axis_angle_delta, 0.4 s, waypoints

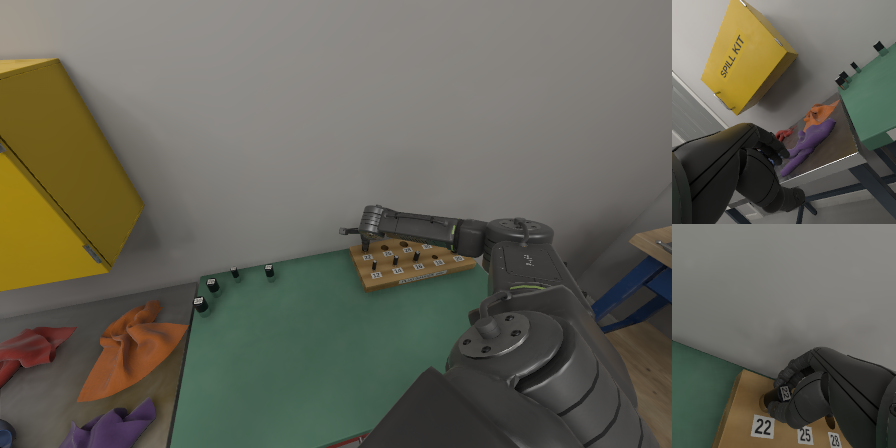R 507 -507 882, 1 -1 -100, 68 -74 1, 15, tips 13 26 104, 20 53 106, 5 54 105, -8 36 47, -18 35 43. L 265 259 900, 50 0 -87, -87 0 -50, 39, tips 13 -14 105, 18 -66 105, 3 -65 105, -11 -65 102, -23 -67 92. Base. Head -40 40. Camera 117 -56 1463, 59 -49 -64, -64 -77 0

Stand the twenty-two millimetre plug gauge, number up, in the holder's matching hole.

right position: 0.0 0.0 -0.3; gripper: 0.0; thumb: 0.2 1.2 -0.4; index: -0.1 -0.6 -0.2; middle: 0.0 -0.7 -0.3; ring: 0.0 0.0 0.0; little: 0.0 0.0 0.0
left position: 0.0 0.0 0.0; rotation: -0.32 -0.95 0.01 0.1; gripper: 3.9; thumb: 0.0 0.0 0.0; index: 0.0 0.0 0.0; middle: 0.0 0.0 0.0; ring: 0.0 0.0 0.0; little: 0.0 0.0 0.0
base: 0.0 0.0 0.0
